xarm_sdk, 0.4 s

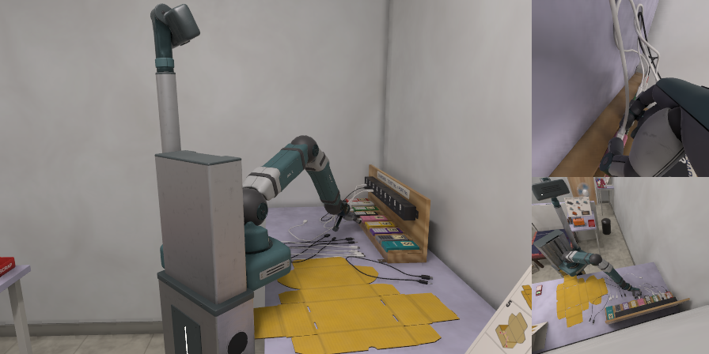R 817 114 43, 74 -44 -50, 51 86 -1, 4, tips 19 33 105, 19 62 103, 7 42 71. Base. Camera -574 -739 580, 68 71 -20, 72 -70 -3
arm.set_servo_cartesian([817.3, 113.7, 42.5, -178.6, 60.0, 150.9])
arm.set_gripper_position(39)
arm.move_thumb(18.5, 32.5, 105.5)
arm.move_index(19.0, 61.6, 103.4)
arm.move_middle(6.6, 42.3, 71.5)
base.move(0.0, 0.0, 0.0)

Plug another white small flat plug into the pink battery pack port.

arm.set_servo_cartesian([813.3, 122.8, 54.8, -179.7, 57.1, 149.7])
arm.set_gripper_position(130)
arm.move_thumb(17.4, 27.5, 106.5)
arm.move_index(16.5, 70.2, 109.7)
arm.move_middle(6.6, 43.5, 73.9)
base.move(0.0, 0.0, -0.2)
